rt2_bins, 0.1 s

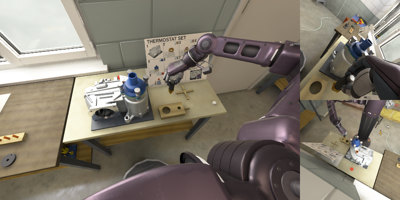R 425 -249 939, 0 0 -100, 32 95 0, 18, tips 12 24 104, 20 55 106, 5 54 105, -9 36 47, -18 35 43. Base. Head -20 57. Camera 117 -27 1352, 52 -19 -83, -34 -94 0

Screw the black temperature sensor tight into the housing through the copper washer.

0 134 137 143 128 128 123 245 128 128 128 128 128 128 128 128 128 128 128 128 128 128 128 128 128 128 128 128
